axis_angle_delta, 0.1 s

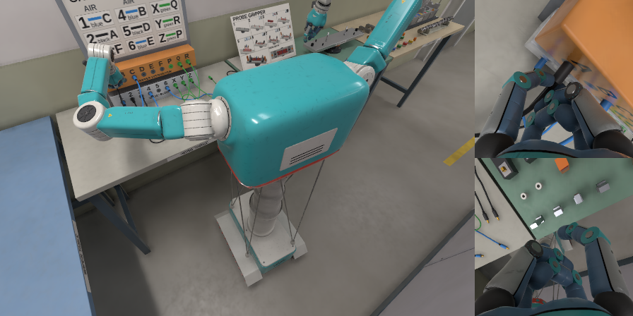R 401 -398 1117, 19 7 -98, -92 -34 -20, 0, tips 0 18 95, 15 0 123, 0 -16 67, -15 0 123. L 593 473 1004, 49 3 -87, 87 9 49, 0, tips 0 -18 95, 8 0 121, 0 16 67, -9 0 121. Base. Camera -427 401 1597, 55 -29 -78, -45 -89 1

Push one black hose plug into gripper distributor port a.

right position: 0.1 0.0 -0.1; rotation: -0.12 0.99 -0.01 0.1; thumb: 0.0 0.5 -1.1; index: 0.0 0.0 0.0; middle: 0.0 0.0 0.9; ring: 0.0 0.0 0.0
left position: 0.7 0.0 0.0; rotation: 0.11 -0.99 -0.07 0.6; thumb: 0.0 -0.6 -1.0; index: -1.2 0.0 -0.7; middle: 0.0 0.1 0.9; ring: 1.1 0.0 -0.6
base: 0.0 0.0 0.0
